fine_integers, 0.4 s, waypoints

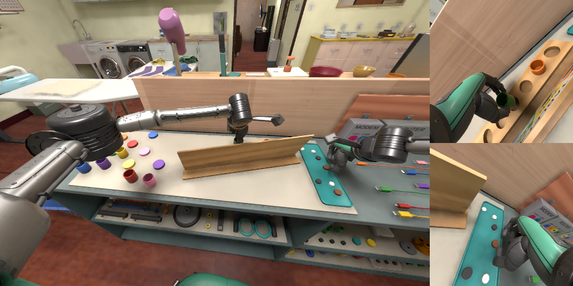R 563 -314 39, 1 0 -100, 98 -18 1, 15, tips 17 25 106, 17 68 108, 6 43 74, -10 40 66, -22 39 60. L 589 21 84, 0 6 -100, -100 1 0, 31, tips 15 -23 124, 24 -69 125, 6 -70 125, -10 -42 56, -22 -41 51. Base. Head 12 34. Camera 159 18 464, 71 17 -68, 20 -98 -3
56315,-31387,3922,24106,20095,74,1529,1699,2538,10629,1733,6811,10806,583,4323,7443,-999,4018,6585,-2162,3913,5997,58878,2140,8445,-21773,21963,652,3142,1520,-2291,12422,2391,-6909,12543,646,-6957,12521,-1026,-4183,5600,-2171,-4109,5091,0,0,0,2021,5856

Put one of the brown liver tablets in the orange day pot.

56290,-31383,1122,24107,20094,75,740,1699,3038,10629,1783,6132,10815,580,4408,7411,-1001,4021,6563,-2140,3914,6007,58621,1587,7421,-21027,21169,2170,1659,1614,-3460,12164,2292,-6227,12379,641,-6482,12395,-1049,-4205,5587,-2093,-4031,5134,3,-8,-2,2014,5855
